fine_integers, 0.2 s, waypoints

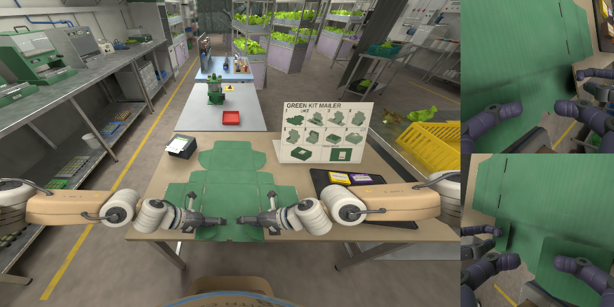R 317 -53 44, 21 64 -74, 15 -76 -63, 35, tips 0 -26 130, 0 25 130. L 318 41 36, 16 -72 -67, -20 -69 69, 33, tips 0 27 130, 0 -24 130. Base. Head 0 44. Camera 101 0 596, 72 0 -70, 0 -100 0
31698,-5338,4448,-24212,-833,-3268,3458,0,-2644,13022,0,2474,12978,31764,4118,3595,23195,-1573,2935,3342,0,2652,13025,0,-2350,13046,0,0,0,8,7691

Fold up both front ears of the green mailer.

31455,-4313,3226,-23376,-938,-3124,3465,0,-2613,12996,0,2495,13035,31689,4164,3226,23315,-1553,2856,4158,0,2658,13027,0,-3205,13247,-47,92,-2,-20,7677
